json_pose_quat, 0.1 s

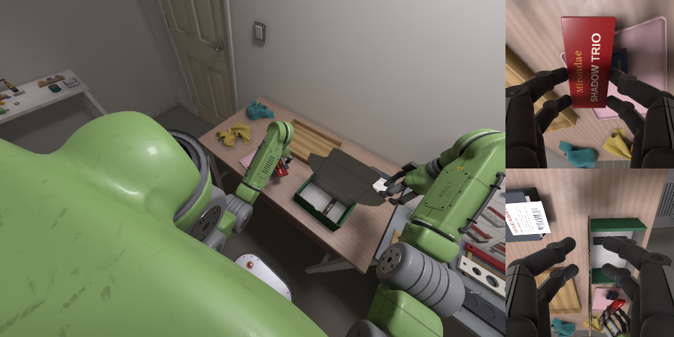R 592 -135 238, 1 14 -99, -100 5 -1, 29, tips 18 -23 147, 18 22 146, -18 22 146, -18 -22 146. L 526 276 107, 24 7 -97, -82 55 -17, 42, tips 18 27 147, 18 -30 146, -18 -29 146, -18 28 147. Base. Camera 87 48 763, 42 37 -83, 66 -75 0
{"right": {"position": [0.592, -0.135, 0.238], "rotation": [0.054, -0.687, 0.723, 0.047], "gripper": 0.029, "thumb": [0.018, -0.023, 0.147], "index": [0.018, 0.022, 0.146], "middle": [-0.018, 0.022, 0.146], "ring": [-0.018, -0.022, 0.146]}, "left": {"position": [0.526, 0.276, 0.107], "rotation": [0.123, -0.476, 0.870, -0.028], "gripper": 0.042, "thumb": [0.018, 0.027, 0.147], "index": [0.018, -0.030, 0.146], "middle": [-0.018, -0.029, 0.146], "ring": [-0.018, 0.028, 0.147]}, "base": [0.000, 0.000, 0.000]}

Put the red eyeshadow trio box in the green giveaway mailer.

{"right": {"gripper": 0.030, "index": [0.018, 0.023, 0.147], "middle": [-0.018, 0.023, 0.147], "ring": [-0.018, -0.023, 0.147]}, "left": {"position": [0.515, 0.238, 0.114], "rotation": [0.128, -0.401, 0.906, -0.036], "gripper": 0.027, "thumb": [0.018, 0.023, 0.145], "index": [0.018, -0.024, 0.145], "middle": [-0.018, -0.022, 0.145], "ring": [-0.018, 0.022, 0.145]}}
